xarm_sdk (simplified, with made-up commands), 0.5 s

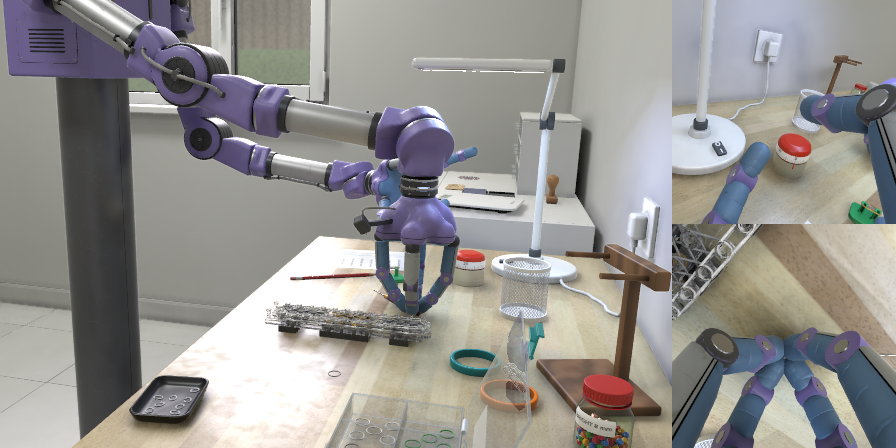R 748 -292 766, 0 0 -100, 0 100 0, 5, tips 0 -12 177, 12 -1 178, -1 12 178, -11 0 178. L 754 60 895, 74 -66 6, -38 -35 86, 45, tips 0 32 179, 146 0 158, 0 -32 179, -146 0 157. Camera 840 -1340 1130, -21 95 -22, 98 22 2
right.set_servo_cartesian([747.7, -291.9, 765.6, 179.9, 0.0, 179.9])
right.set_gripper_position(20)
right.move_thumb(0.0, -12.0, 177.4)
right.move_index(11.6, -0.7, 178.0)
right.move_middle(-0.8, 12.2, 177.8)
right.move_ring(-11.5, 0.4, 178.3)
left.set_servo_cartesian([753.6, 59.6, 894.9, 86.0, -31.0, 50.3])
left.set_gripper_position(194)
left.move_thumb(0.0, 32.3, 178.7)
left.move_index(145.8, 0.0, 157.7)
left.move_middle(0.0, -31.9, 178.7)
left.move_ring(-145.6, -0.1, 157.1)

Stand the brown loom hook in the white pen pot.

right.set_servo_cartesian([747.5, -292.4, 781.9, 179.9, -0.1, 179.9])
right.set_gripper_position(0)
right.move_thumb(0.0, -4.6, 172.7)
right.move_index(-2.0, 0.3, 169.9)
right.move_middle(-0.5, -0.4, 169.8)
right.move_ring(3.4, 0.4, 170.2)
left.set_gripper_position(195)
left.move_thumb(0.0, 32.4, 178.7)
left.move_index(145.7, 0.0, 157.8)
left.move_middle(0.0, -32.1, 178.4)
left.move_ring(-145.6, 0.0, 157.0)
